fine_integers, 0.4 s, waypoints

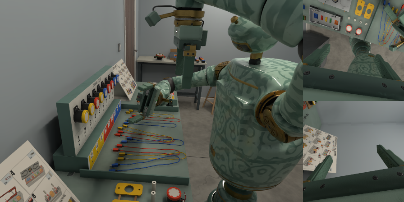R 471 105 357, 43 89 15, -26 -4 96, 110. L 348 220 491, 0 0 -100, 0 -100 0, 110. Base. Camera 431 711 620, -1 -93 -38, -100 0 4
47074,10533,35743,1991,17647,19549,11000,34819,22016,49128,31390,61,-9,11000,0,0,0

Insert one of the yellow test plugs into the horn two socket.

51074,5534,28743,14459,16167,20512,11000,34856,21910,49049,31394,58,-5,11000,-4,9,0
